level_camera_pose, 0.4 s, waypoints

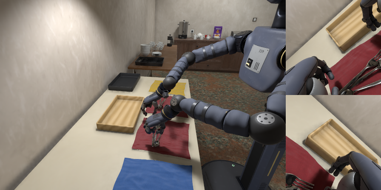R 39 547 860, 0 100 0, -99 0 12, 30, tips 15 24 124, 23 69 125, 7 70 125, -10 41 66, -21 39 59. L 52 541 664, -1 100 0, 97 0 -23, 9, tips 18 -30 109, 17 -65 112, 6 -43 77, -10 -40 66, -22 -39 59. Base. Camera 1409, 0 44 90, 100 1 0
R510637465500600500401500512030t500500500i500500500m500500500r500500500l500500500 L513635416499600500597500477009t500500500i500500500m500500500r500500500l500500500 B500500500

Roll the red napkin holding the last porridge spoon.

R510637465500600500401500512031 L513635416499600500597500477096t498543514i505459513m500445550
